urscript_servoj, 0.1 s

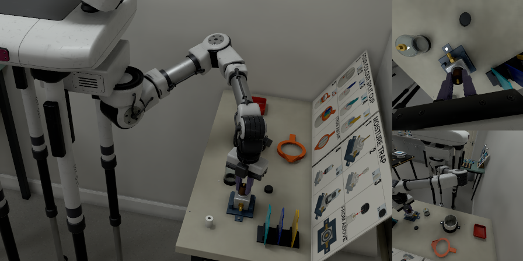R joints -50 107 91 123 -104 -81 -141, 631 -82 76, 0 1 -100, 93 -36 -1, 20. Torso joints 618. Base. Camera 635 -1119 1037, -12 80 -59, 98 18 4
servoj([-0.8806, 1.8595, 1.5817, 2.1511, -1.8096, -1.4131, -2.4562])
rq_move(208)
set_torso([0.618])
set_base([0.000, 0.000, 0.0000])

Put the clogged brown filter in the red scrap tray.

rq_move(255)
set_base([0.000, 0.000, -0.0004])
